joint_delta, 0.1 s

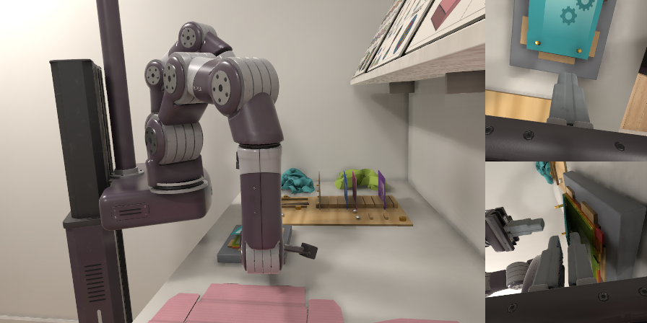R joints 67 41 46 95 -140 -77 -90, 235 -246 61, 28 94 -19, -9 -17 -98, 12. L joints -44 4 40 105 29 29 83, 265 -84 100, -11 -23 -97, -91 42 0, 0. Torso joints 660. Base. Camera 13 -1036 356, 22 96 -16, 97 -24 -6

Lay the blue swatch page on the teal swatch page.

R517501468477475458530500 L501500500500500500499500 B500500500
